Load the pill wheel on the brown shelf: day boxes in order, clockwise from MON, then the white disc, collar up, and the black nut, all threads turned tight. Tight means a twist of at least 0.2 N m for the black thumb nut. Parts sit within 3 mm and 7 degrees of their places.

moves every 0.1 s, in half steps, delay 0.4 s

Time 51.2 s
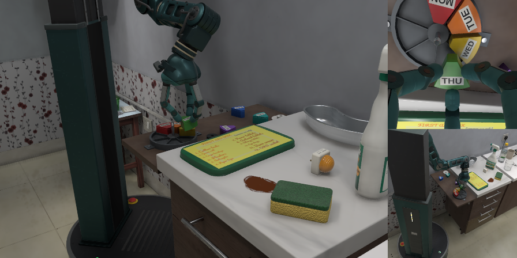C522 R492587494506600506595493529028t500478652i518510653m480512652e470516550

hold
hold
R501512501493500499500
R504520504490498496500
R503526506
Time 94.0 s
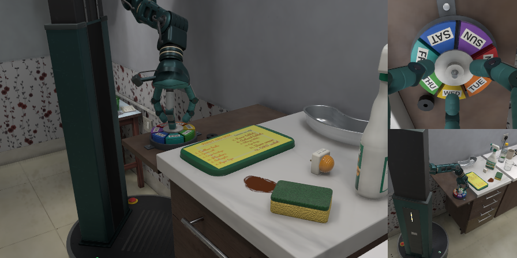C522 R485590499500600501509499600049t500467652i528516652m472516652e456515572

R533508498501508499500
hold
hold
hold
R499516499t500503500i498499500m503498500
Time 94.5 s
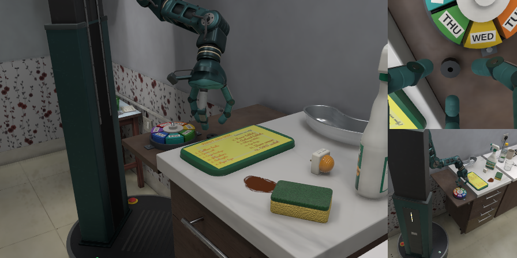C522 R508592497499600499529501596052t500466652i530517652m470517652e470512559

R500534500t500504500i497498500
R500542500m504498500
R500540500t500504500i497498500m504498500
R500530500t500504500i497498500
R500518500i497498500m503498500
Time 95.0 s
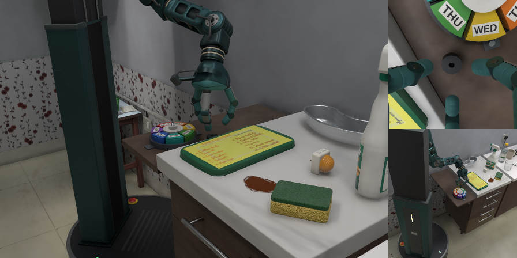C522 R509593497500600500530500595051t500467652i529517652m471517652e472511558

R500508500t500504501i497498501m503498501
Rt500504501i497498501m503498501
Rt500504500i496498500m504498500
Rt500506500i495497500m505497500
Rt500506500i495497500m505497500
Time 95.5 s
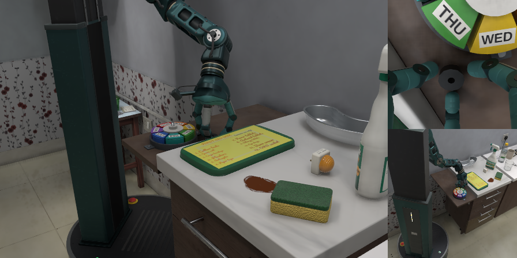C522 R509602497500600500530500595039t500473652i525514652m476514652e475509554

Rt500505500i495497500m505497500
Rt500502498i497498498m504498498
Rt500506496i492495495m509495495
R500498500t500510495i487492493m513492493
R501490499t500511495i486492493m514492492
